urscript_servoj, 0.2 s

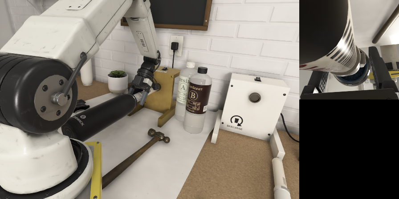R joints 31 52 80 9 84 11, 493 -202 129, -42 43 -80, -72 -70 0, 56. Camera -122 -98 405, 89 -23 -40, -24 -97 4
servoj([0.5497, 0.9138, 1.3963, 0.1488, 1.4580, 0.1855])
rq_move(46)

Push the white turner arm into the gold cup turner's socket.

servoj([0.5489, 0.8990, 1.4041, 0.1496, 1.4662, 0.1869])
